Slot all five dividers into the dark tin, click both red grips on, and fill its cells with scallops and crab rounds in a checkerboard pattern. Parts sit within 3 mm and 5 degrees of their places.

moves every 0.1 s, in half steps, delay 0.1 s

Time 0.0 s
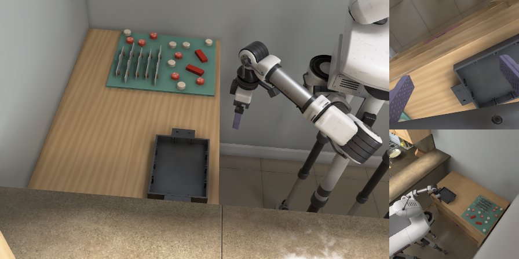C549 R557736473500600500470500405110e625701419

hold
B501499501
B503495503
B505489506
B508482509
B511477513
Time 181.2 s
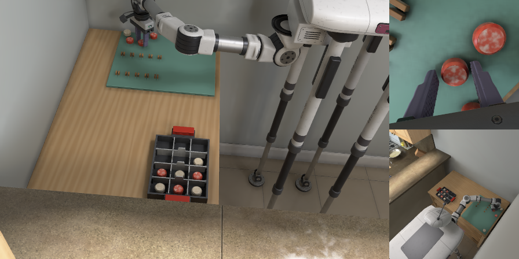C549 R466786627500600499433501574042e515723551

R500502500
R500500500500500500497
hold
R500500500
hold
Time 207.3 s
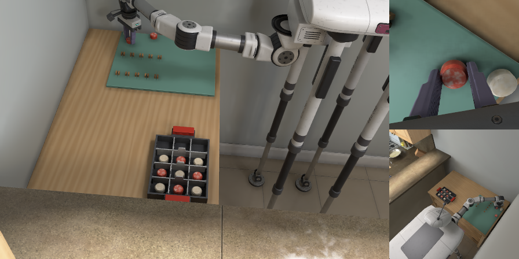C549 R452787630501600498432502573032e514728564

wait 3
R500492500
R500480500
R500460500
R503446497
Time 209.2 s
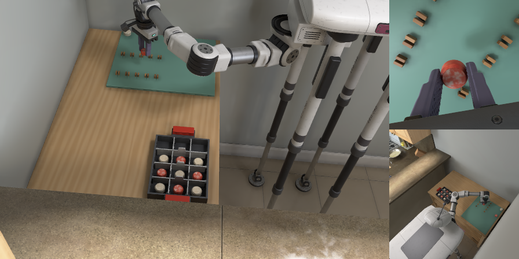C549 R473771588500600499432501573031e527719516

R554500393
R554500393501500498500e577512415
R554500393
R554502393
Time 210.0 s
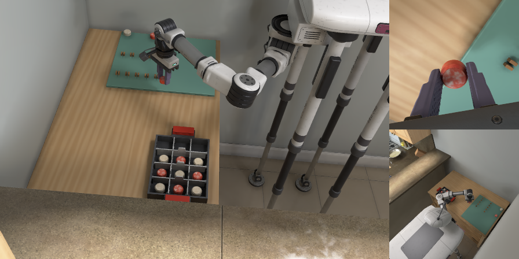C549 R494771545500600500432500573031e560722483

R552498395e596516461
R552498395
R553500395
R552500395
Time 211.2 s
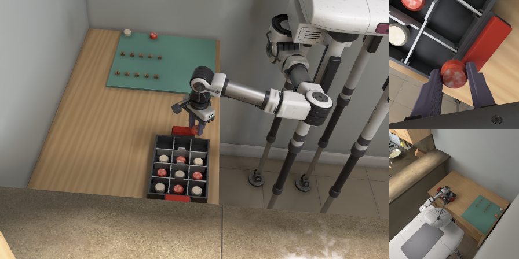C549 R526772481501600501432500573031e616725472

R511518478
R504514493
hold
hold
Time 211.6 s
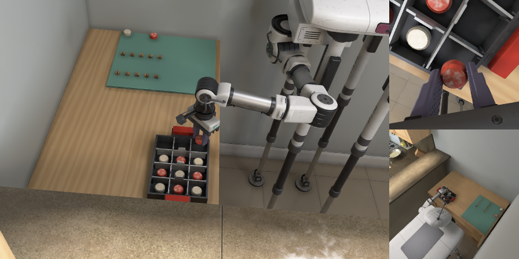C549 R528775477501600501432500573031e618726472

hold
R500510500
R501522498
R501536498
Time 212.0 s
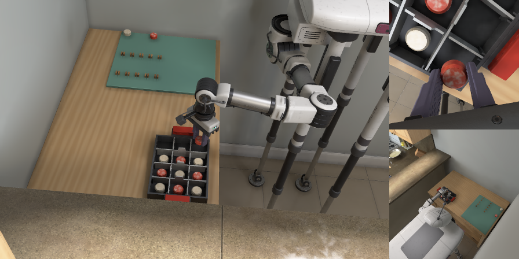C549 R528776477501600500432500573031e618726472

R501542498
R500540500
R500532500
R500524500
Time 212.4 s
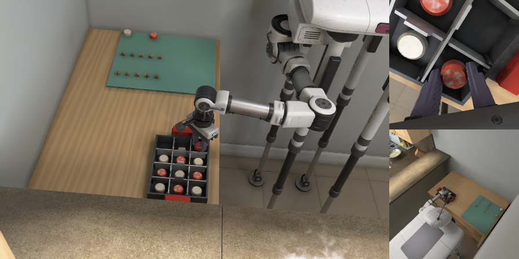C549 R528784476501600501432500573031e618730472

R500516500
R500510500
R500506500500502500504
hold
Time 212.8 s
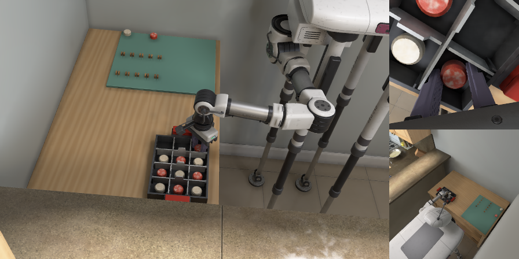C549 R528787476501600501432500574031e619732472

R500500500500500500500
hold
hold
hold
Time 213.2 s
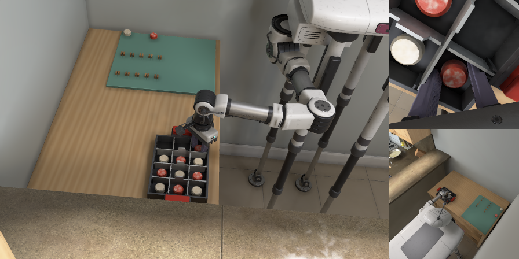C549 R528787476501600501432500574035e619732472

hold
R500492500
R500480500
R500460500
R499446502
R495438509
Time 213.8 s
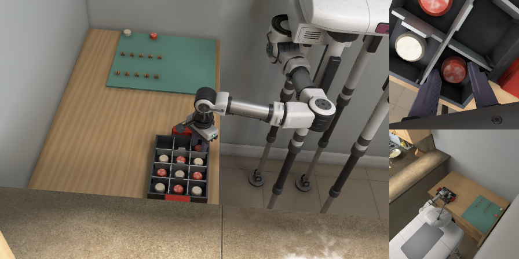C549 R528783476501600501432500574035e619730472

R490440520500498500500
R478454543502494501500
R469470566503490499507
R458488588503488499500
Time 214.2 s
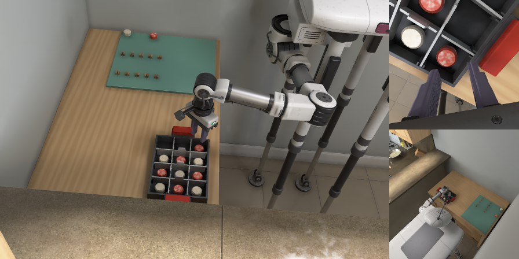C549 R526771482501600501430500572035e614723472

R452498600503486499500e430492497
R450502608502486501500e423498499
R450504608504486501500
R450502608504486501500
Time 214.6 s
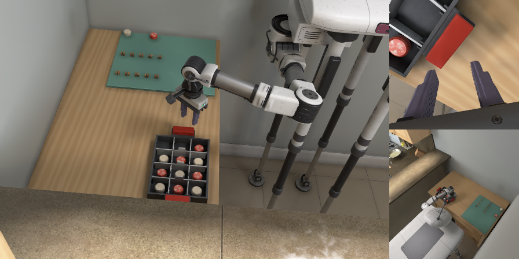C549 R517770500501600502425500566042e603722472

R448502607504486499500
R448502607503486499500
R448502605503484499500
R450502606502484501500
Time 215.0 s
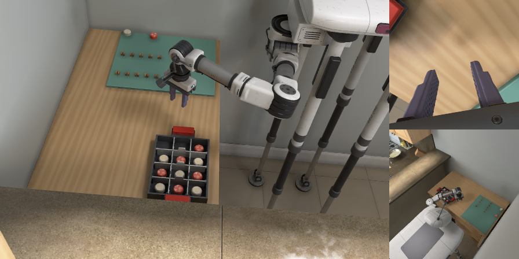C549 R507771521501600504419499558042e585719474

R450502606502486501500
R448502607504486501500
R448502605504486499500
R448502605504486499500e406502554
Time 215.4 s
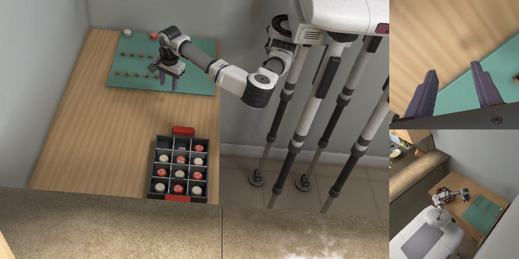C549 R497771543501600505413498549042e565716481

R448502605502486501500
R448502607502486501500
R448502607502486501500
R448502607504486499500
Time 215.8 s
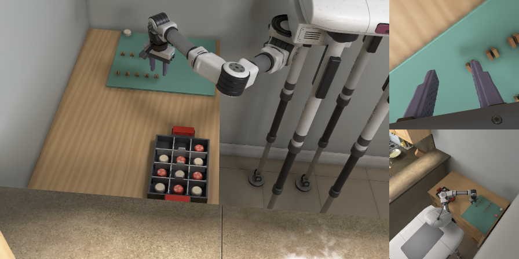C549 R486772565501600506409498540042e547716494

R447502605504486501500
R447502605502486501500
R448500607502486501500
R448500607502486501500
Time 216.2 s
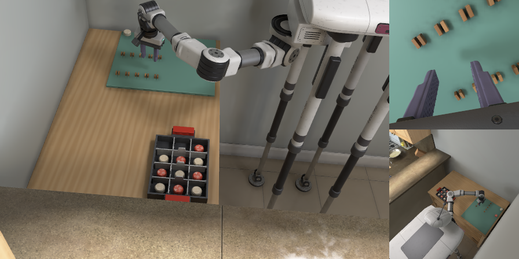C549 R476772586501600508405498531042e532715510

R447502605502484501500
R446502607504484501500
R446502607504486499500
R446500607504486499500
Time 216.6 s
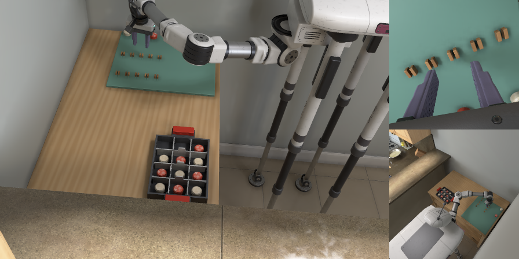C549 R466772608501600510402499521042e521716530

R446500607502486501500
R447502605502486501500
R450504602502486501500
R456514587502488501500
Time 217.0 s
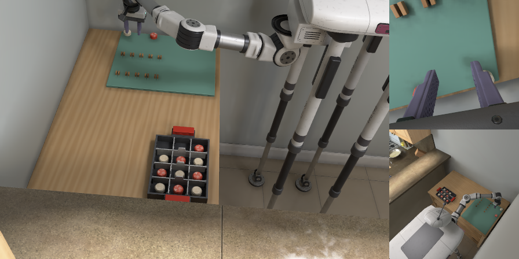C549 R455773630501599511401500511042e515718555

R465524567502490501500
R475534538
R486536519
R494528505
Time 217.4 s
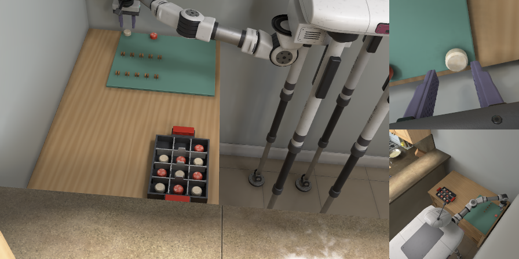C549 R449777644501599512400500504042e515723576

R499518502
hold
R500502500
hold
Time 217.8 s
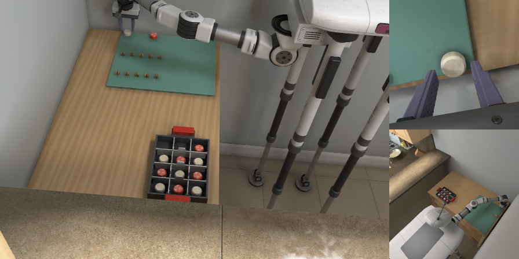C549 R448781645500599512400500504042e515725577

hold
R501502498
R501506498
R501510498
R500510500
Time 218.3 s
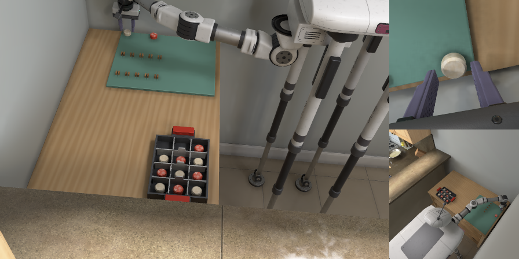C549 R448782645500599512400500504042e515725576

R500510500
R500510500
R500510500
R500510500
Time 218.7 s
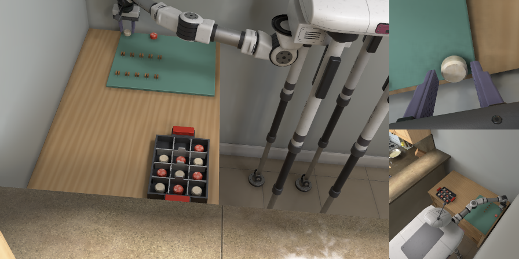C549 R448784644500599512400500504042e515726576

R500510500
R500510500
R500508500
hold
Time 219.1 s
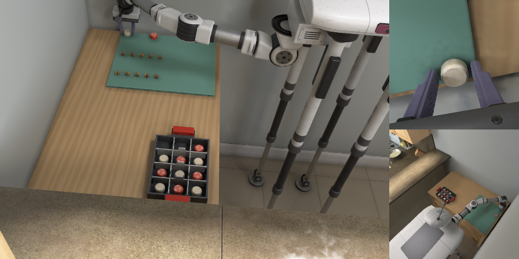C549 R448786644500599512400500504042e515727576

hold
R500500500500500500497
R500500500500500500496
hold
hold
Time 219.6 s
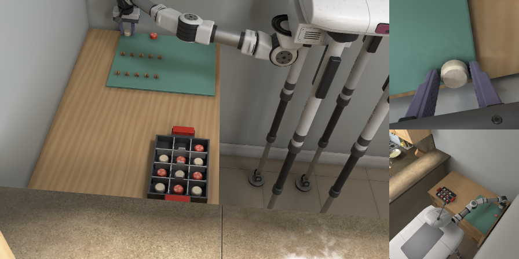C549 R448786644500599512400500504038e515727576

R500500500500500500497
hold
R500500500500500500497
hold
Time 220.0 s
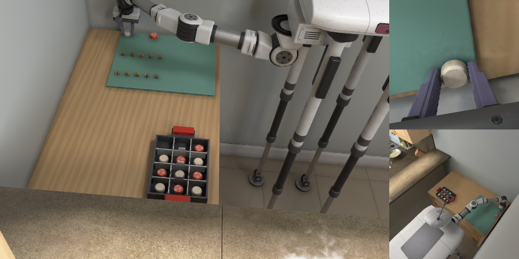C549 R448786644500599512400500504033e515727576

hold
R500500500500500500497
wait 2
R500490500
R500480500
R500460500
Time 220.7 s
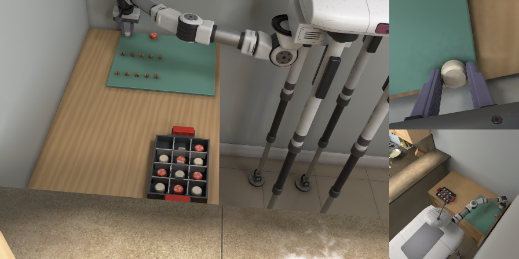C549 R448786644500599512400500504031e515727576

R501448498
R506442487500498500500
R513446471500496500500
R522462444498492499500
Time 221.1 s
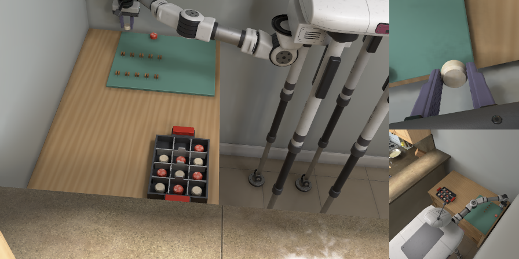C549 R449777644500599512400500504031e515722575

R531476422499490497500
R538492403499486497500e503488377
R543498394499486497500
R546502391497486495500
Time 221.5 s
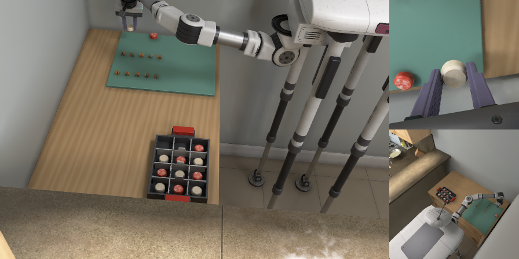C549 R455771627499599511400500496031e516717549

R546502391497486495500
R545502390497486497500
R545500390499484497500
R545500390499484497500
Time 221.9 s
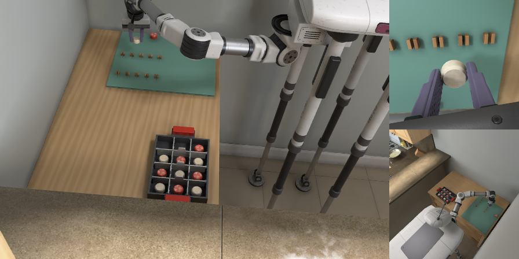C549 R464771605499600509401501486031e523714526

R545500390497486495500
R545502390497486497500
R544500392497486497500e560496416
R544500392497486497500
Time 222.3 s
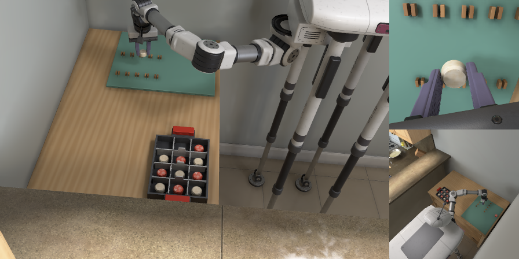C549 R471771586500600508403502477031e531712512

R542500392497486497500
R542500392499484497500
R542500392499484497500
R544500392497486497500
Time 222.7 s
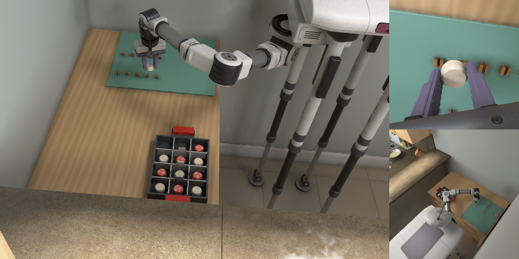C549 R480770564500600507406502467031e545711497

R544500392496486499500
R544498392496486499500e583502448
R542498392498486499500
R542500392499486497500
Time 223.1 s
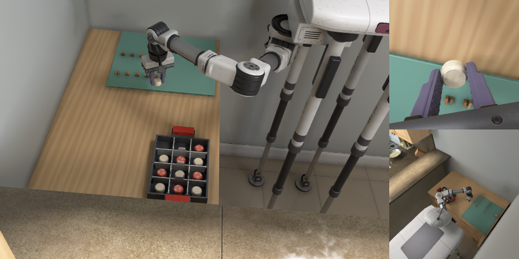C549 R489770539500600505410502456031e566711483

R542500392496484499500
R542500392496484499500
R542500392496486499500
R542500392496486499500
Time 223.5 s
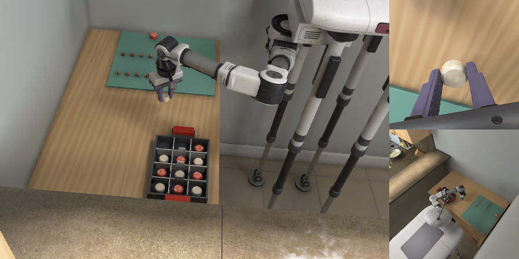C549 R497770520500600503415502448031e578711478

R542498392496486499500e572508485
R542498392498486499500
R541500393498486499500
R540504399496486499500
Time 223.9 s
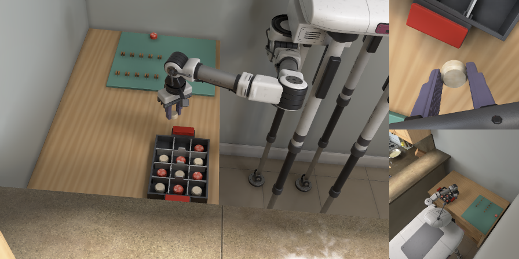C549 R505770498500600502420501440031e593712474

R534508410496488499500
R525514432498490499500
R516518455
R508518480
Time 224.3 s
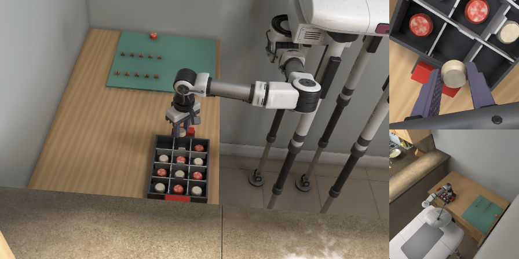C549 R512772480501600501426501433031e603713473

R502514492498498499500
hold
R500502500
hold
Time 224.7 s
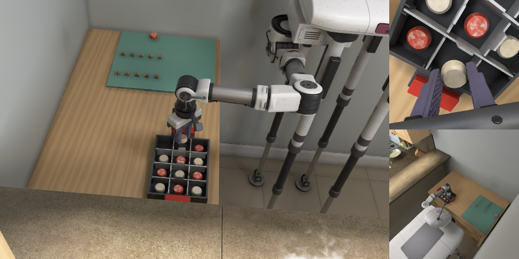C549 R513774477501600500427501432031e604714473

hold
hold
R499510502
R499522502
R499536502
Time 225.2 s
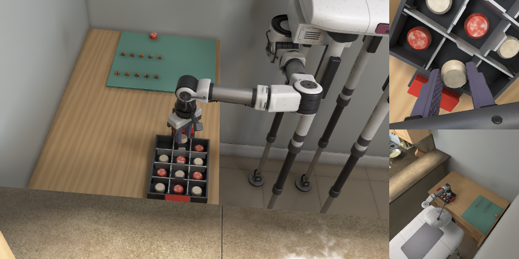C549 R513775477501600500427501432031e604714473

R500542500
R500540500
R500534500
R500524500
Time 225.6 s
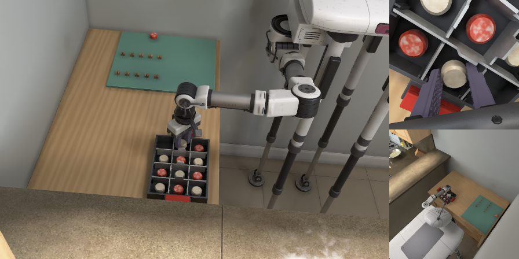C549 R513783477501600500427501432031e603719472

R500516500
R500508500
R500506500500500500504
hold
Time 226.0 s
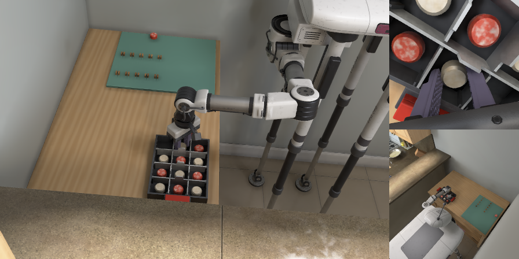C549 R513786477501600500427501432031e603720472

hold
hold
hold
hold
R500492500
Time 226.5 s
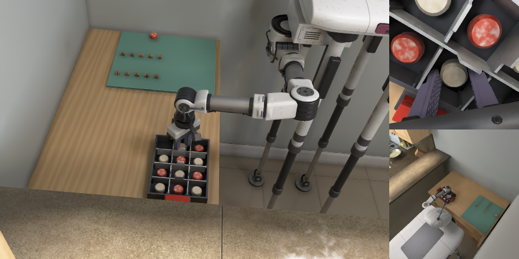C549 R513787477501600500427501432035e603720472

R500482500
R500462500
R499448502
R498440508500502500500
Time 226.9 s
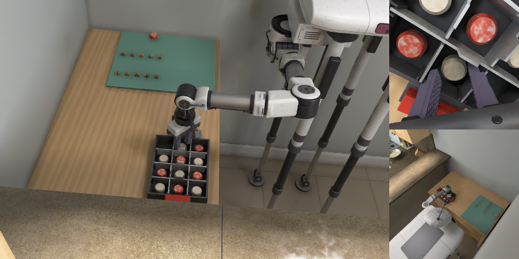C549 R513782477501600500427501432035e603718472

R496442520502504501500e494478505
R491454543502508501500e491484503
R485470569502510501507e478486504
R482486591503514499500e465490504
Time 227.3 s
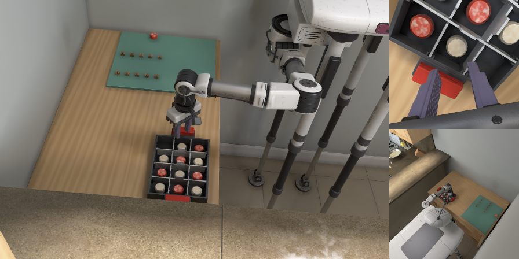C549 R512771483500600501424501435035e603713473

R478496606503518499500
R478504612503518499500
R475504614502518501500
R477502614504518501500
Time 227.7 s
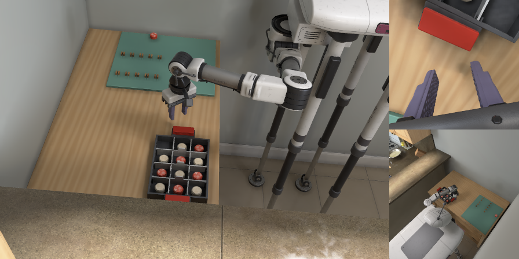C549 R507770507501600502416502445042e592711475

R475502614504518501500
R476502612504518499500e428502515
R476502612503518499500e423504520
R476502612504518501500
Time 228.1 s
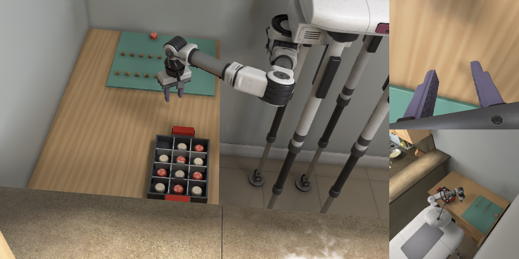C549 R503771527501600503411503455042e581710477

R478504612504518501500
R478502612504518501500
R475502614502518501500
R476502612502518501500
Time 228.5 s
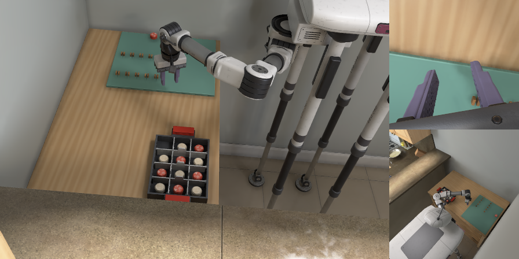C549 R498771550501600505406503467042e565710483

R476502612504518501500
R476502612504518501500e420508557
R476502612504518501500e419510565
R474502611503518503500e424508571
